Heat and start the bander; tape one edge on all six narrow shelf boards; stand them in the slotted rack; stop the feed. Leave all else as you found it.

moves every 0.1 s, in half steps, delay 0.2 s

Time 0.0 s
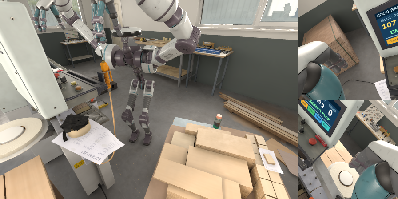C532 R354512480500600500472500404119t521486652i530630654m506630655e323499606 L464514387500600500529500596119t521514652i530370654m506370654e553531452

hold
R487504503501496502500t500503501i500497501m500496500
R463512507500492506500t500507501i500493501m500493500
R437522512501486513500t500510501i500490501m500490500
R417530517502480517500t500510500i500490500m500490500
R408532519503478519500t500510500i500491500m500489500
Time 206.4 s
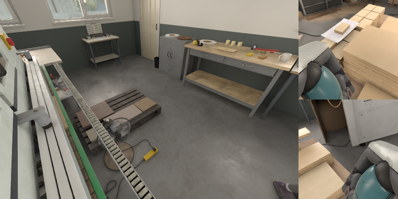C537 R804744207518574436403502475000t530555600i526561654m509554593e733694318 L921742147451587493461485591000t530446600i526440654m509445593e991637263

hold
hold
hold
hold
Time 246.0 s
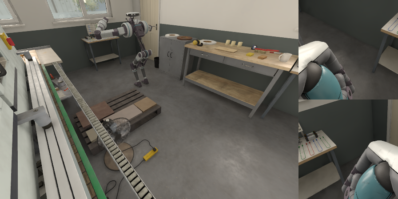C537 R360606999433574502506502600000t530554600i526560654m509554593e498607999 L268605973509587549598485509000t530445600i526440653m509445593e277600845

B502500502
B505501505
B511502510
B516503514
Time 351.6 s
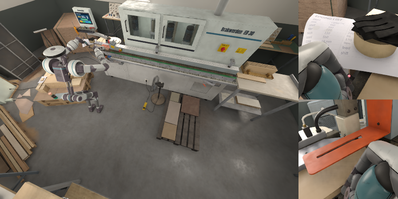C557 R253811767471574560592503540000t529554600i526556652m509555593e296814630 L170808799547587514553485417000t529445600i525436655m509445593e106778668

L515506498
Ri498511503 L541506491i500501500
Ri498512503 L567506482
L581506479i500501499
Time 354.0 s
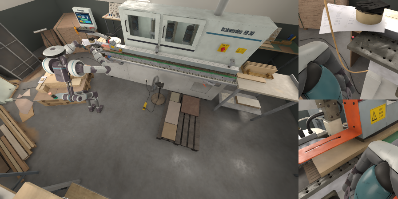C557 R250805737471574561592503540000t529554600i526561654m509555593e308820616 L177799744547587515554486417000t529446600i526441653m509445593e073785649

R505454402499494499500i500497499e538494470 L416450438497492500500
R507440412497490500500e541482478 L416446444497488500500
R513424428497484500500i500500501e540470488 L415440448499488501500
R518410447497480500500i500500501e540460498 L415438451499486501500
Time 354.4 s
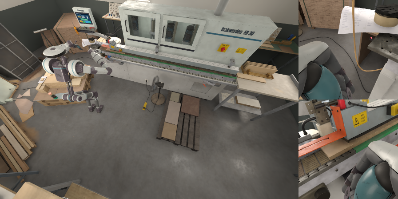C557 R250797716470574561591502542000t529554600i526558653m509555593e315820609 L160790730547587517558485420000t529446600i526441653m509445593e059780639

R519402461497478500500e534454507 L415436451499486501500
R520400472499478499500i500501500e529450513 L418438451497486500500
R517412481500480500500i500502501e523456513 L418438451499488499500
R515432486500484500500 L420438452499488499500
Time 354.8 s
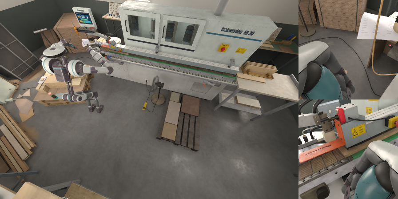C557 R253778706462574555584503554000t529554600i526557653m509555593e322811610 L143778720544587522566485426000t529446600i526441653m509445593e047772629

R510456492500490500500 L428446457499488501500
L446456467499490501500
R501496501500498500500 L465474482499494501500
L484488494
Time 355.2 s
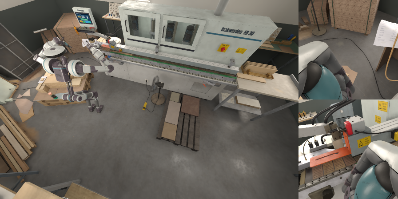C557 R256766703457574551578502562000t529554600i526560654m509555593e325806612 L128766711542587526572485432000t529446600i526441653m509445593e038765619

L496498499
hold
hold
hold
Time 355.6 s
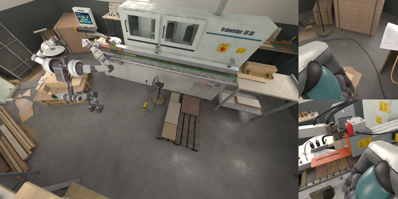C557 R256766703457574551578502563000t529554600i526560654m509555593e325806611 L125764709542587526573485433000t529446600i526441653m509445593e038764617

hold
R497502500
hold
hold
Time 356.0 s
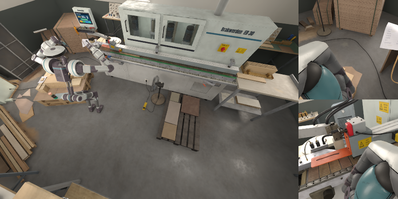C557 R256766703457574551578502563000t529554600i526560654m509555593e325806611 L125764709542587526573485433000t529446600i526441653m509445593e038764617

hold
hold
Re518480495
Re539456487
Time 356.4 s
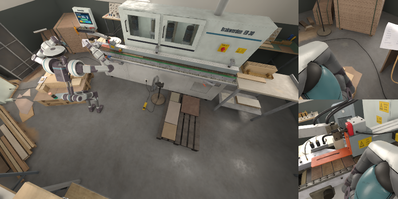C557 R255766703457574551578502563000t529554600i526560654m509555593e324806612 L125764709542587526573485433000t529446600i526441653m509445593e038764617

Re551438482
Re550434480
Re548434479
Re546434479
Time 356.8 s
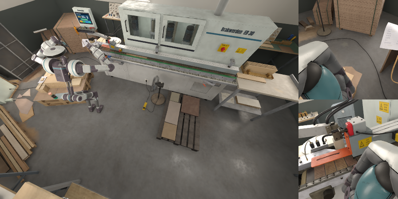C557 R255766703457574551578502563000t529554600i526560654m509555593e333796608 L125764709542587526573485433000t529446600i526441653m509445593e038764617

Re539434481
Re536434481
Re533434481
Re529436483
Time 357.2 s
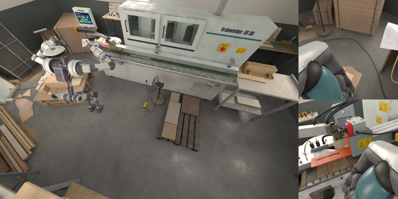C557 R255766703457574551578502563000t529554600i526560654m509555593e342782605 L125764709542587526573485433000t529446600i526441653m509445593e038764617

Re526436483
Re523440483
hold
Re504482496
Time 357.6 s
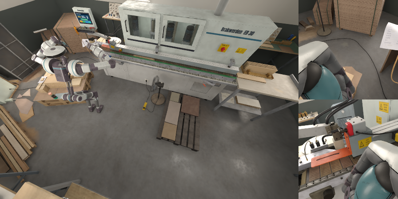C557 R255766703457574551578502563000t529554600i526560654m509555593e347769601 L125764709542587526573485433000t529446600i526441653m509445593e038764618

hold
hold
hold
hold
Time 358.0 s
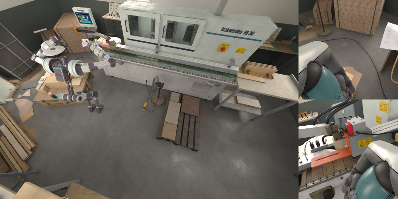C557 R255766703457574551578502563000t529554600i526560654m509555593e348767601 L125764709542587526573485433000t529446600i526441653m509445593e038764617

hold
B499499499
B499497495
B498494491
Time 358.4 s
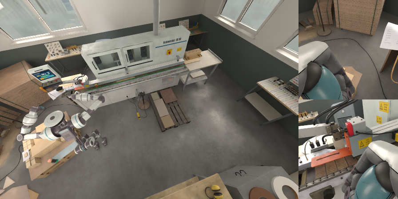C557 R124887536435574516526502596000t529554600i526560654m509555593e259888507 L014885465519587545598485489000t529446600i526441653m509445593e000885339

B497491487
B495488483
B494485479
B494482476
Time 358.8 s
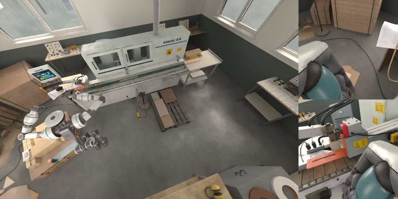C557 R131887538436574518529502596000t529554600i526560654m509555593e268888504 L020885470520587545598485486000t529446600i526441653m509445593e000885346

B493480473
B492477469
B491475465
B490473462
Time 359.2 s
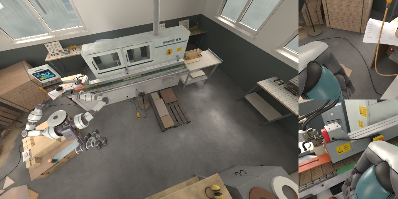C557 R153887541437574522536502593000t529554600i526560654m509555593e288888497 L037885481523587543597485479000t529446600i526441653m509445593e009885360

B489471460
B488469457
B487467454
B487466451
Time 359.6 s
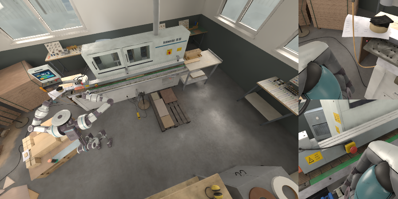C557 R186887544440574529546502589000t529554600i526560654m509555593e316888485 L064885497528587540594485468000t529446600i526441653m509445593e023885381

B486464450
B485463448
B485462446
B485461445
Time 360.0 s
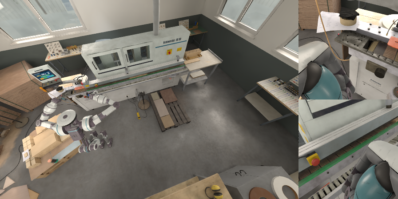C557 R228887542444574537558502581000t529554600i526560654m509555593e349888464 L100885513533587536588485455000t529446600i526441653m509445593e044885403

B484460444
B484459443
B484459442
B484459442
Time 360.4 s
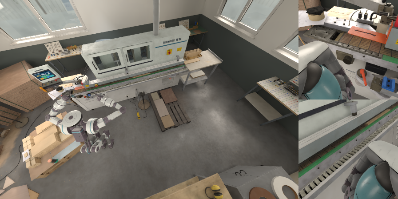C557 R274887532451574546570503571000t529554600i526560654m509555593e382888436 L144885524539587530580485442000t529446600i526441653m509445593e071885425

B483459442
B484459443
B484459443
B484460444
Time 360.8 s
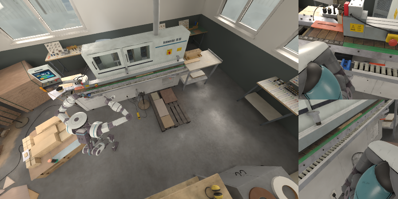C557 R321887514459574553581503558000t529554600i526560654m509555593e411888402 L191885528543587523569485429000t529446600i526441653m509445593e103885443

B484461445
B485462446
B486463447
B486464449
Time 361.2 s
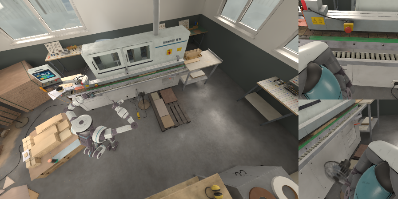C557 R362887490468574559590503545000t529554600i526560654m509555593e433888364 L236885524546587516557485419000t529446600i526441653m509445593e135885454

B487465452
B488467455
B488469457
B489471459
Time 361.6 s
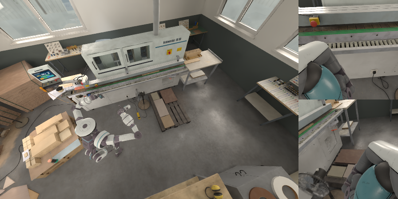C557 R396887463477574563595503531000t529554600i526560654m509555593e447888329 L276885515548587509545485412000t529446600i526441653m509445593e165885460

B490473462
B491475465
B491478469
B493480472
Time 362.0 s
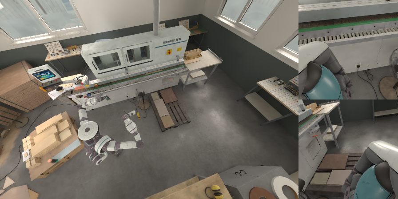C557 R419887438485574565598503520000t529554600i526560654m509555593e455888300 L306885503549587504534485407000t529446600i526441653m509445593e189885462

B494483476
B495485480
B495488483
B497491487
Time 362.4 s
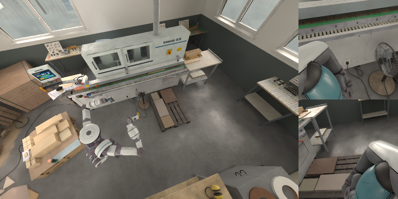C557 R433887419490574566599503512000t529554600i526560654m509555593e458888281 L326885493549587500527485405000t529446600i526441653m509445593e204885461

B498494491
B499496495
hold
hold
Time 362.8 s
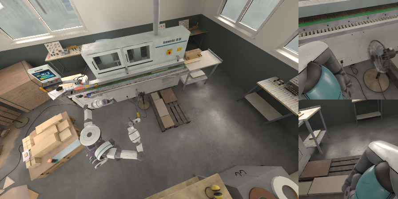C557 R439887411492574567600502509000t529554600i526560654m509555593e459888274 L334885488549587498523485404000t529446600i526441653m509445593e211885461

hold
hold
B501499499
B505496497
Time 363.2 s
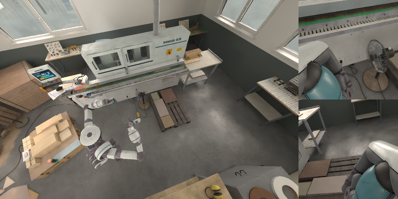C557 R439887411492574567600502509000t529554600i526560654m509555593e459888274 L334885489549587498523485404000t529446600i526441653m509445593e211885461

B510493495
B515490493
B519487491
B523484489
